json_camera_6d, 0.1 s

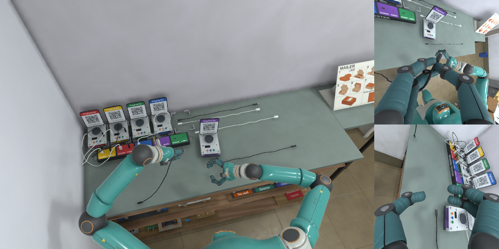R 113 237 1325, -79 11 60, -17 -98 -5, 38, tips 0 -28 129, 12 27 130, -12 27 130. L -40 125 1092, 48 10 87, 84 -34 -43, 0, tips 0 4 145, 12 -9 147, -12 -1 145. Base. Camera 1388, -1 -59 -80
{"right": {"position": [0.113, 0.237, 1.325], "rotation": [-0.587, 0.138, -0.798, -0.169, -0.985, -0.046], "gripper": 0.038, "thumb": [0.000, -0.028, 0.129], "index": [0.012, 0.027, 0.130], "middle": [-0.012, 0.027, 0.130]}, "left": {"position": [-0.040, 0.125, 1.092], "rotation": [-0.258, -0.935, 0.245, 0.838, -0.343, -0.426], "gripper": 0.000, "thumb": [0.000, 0.004, 0.145], "index": [0.012, -0.009, 0.147], "middle": [-0.012, -0.001, 0.145]}, "base": [0.000, 0.000, 0.000]}

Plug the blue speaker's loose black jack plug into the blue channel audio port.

{"right": {"position": [0.089, 0.247, 1.303], "rotation": [-0.531, 0.018, -0.847, -0.075, -0.997, 0.025], "gripper": 0.038, "thumb": [0.000, -0.028, 0.129], "index": [0.012, 0.027, 0.130], "middle": [-0.012, 0.027, 0.130]}, "left": {"position": [-0.073, 0.104, 1.055], "rotation": [-0.273, -0.943, 0.189, 0.828, -0.331, -0.452], "gripper": 0.000, "thumb": [0.000, -0.015, 0.134], "index": [0.012, 0.008, 0.139], "middle": [-0.012, 0.011, 0.139]}, "base": [0.000, 0.000, 0.000]}
